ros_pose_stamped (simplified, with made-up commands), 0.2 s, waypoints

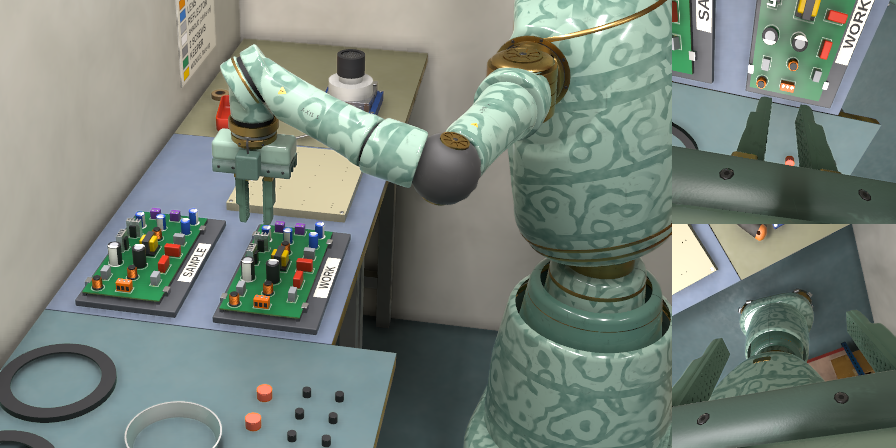R 402 -129 301, 0 0 -100, 0 -100 0, 110. L 420 542 149, 0 0 -100, -98 -21 0, 24. Base. Camera -228 1787 953, 33 -80 -51, -92 -39 1
right_pose: {position: {x: 0.4017, y: -0.1292, z: 0.3009}, orientation: {x: 1.000, y: 0.000, z: -0.001, w: 0.000}}
right_gripper: {position: 0.1100}
left_pose: {position: {x: 0.4199, y: 0.5424, z: 0.1489}, orientation: {x: -0.776, y: 0.630, z: -0.001, w: 0.001}}
left_gripper: {position: 0.0241}
base: {forward: 0.0000, left: 0.0000, turn_left: 0.000}

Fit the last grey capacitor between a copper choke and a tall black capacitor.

finished: true
